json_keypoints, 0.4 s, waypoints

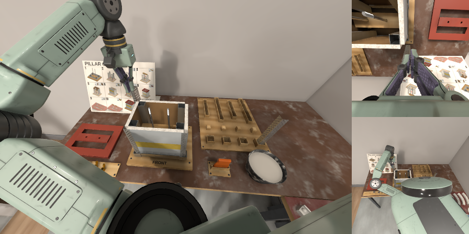R 685 28 262, 1 -1 -100, 36 93 0, 1. Base. Head -17 47. Camera 232 -23 529, 65 -20 -73, -30 -95 0
{"arm": {"points": [684.3, 29.2, 382.0, 681.4, 18.8, 262.0, 688.9, 38.2, 261.9]}, "base": [0.0, 0.0, 0.000], "head": [-0.302, 0.819]}

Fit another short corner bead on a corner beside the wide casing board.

{"arm": {"points": [661.7, 20.6, 366.4, 657.8, 11.7, 246.4, 665.3, 30.3, 246.4]}, "base": [0.0, 0.1, 0.000]}
